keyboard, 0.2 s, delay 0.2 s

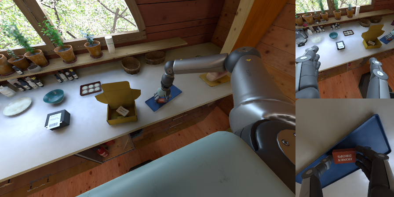R 111 635 493, -4 100 9, -100 -4 -8, 57, tips 0 -38 145, 23 35 147, 0 36 147, -23 36 147. L -507 232 -71, -7 52 85, 100 9 3, 126, tips 0 76 145, 23 -74 147, 0 -74 147, -23 -74 147. Base. Head -21 51. Camera 659, 0 78 62, 100 0 0

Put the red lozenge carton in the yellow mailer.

R> a1 r18 x15 ring 0 -1 0
